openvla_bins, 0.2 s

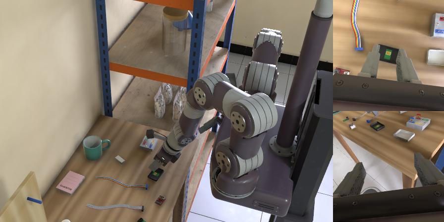R 167 108 1701, -84 54 -11, -47 -59 66, 94. L -40 192 1568, -45 55 71, 41 -58 71, 34. Camera 2032, 3 -76 -65

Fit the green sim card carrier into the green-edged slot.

128 128 128 128 128 128 255 123 137 142 128 127 130 62
